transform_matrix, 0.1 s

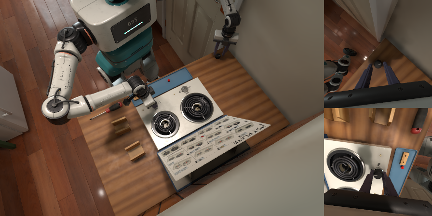R 368 -98 873, 7 23 -97, -97 25 -1, 32. L 368 449 820, 0 0 -100, 81 59 0, 42. Base. Camera 713 -324 1809, -29 24 -93, 67 75 -1
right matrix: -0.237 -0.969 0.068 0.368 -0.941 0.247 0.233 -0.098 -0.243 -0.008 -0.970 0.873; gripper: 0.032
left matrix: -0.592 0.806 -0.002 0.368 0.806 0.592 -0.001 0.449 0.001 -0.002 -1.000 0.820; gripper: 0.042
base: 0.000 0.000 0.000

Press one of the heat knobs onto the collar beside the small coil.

right matrix: -0.238 -0.969 0.065 0.368 -0.940 0.246 0.235 -0.098 -0.243 -0.005 -0.970 0.876; gripper: 0.001
left matrix: -0.600 0.800 0.003 0.369 0.800 0.600 0.002 0.448 0.000 0.003 -1.000 0.805
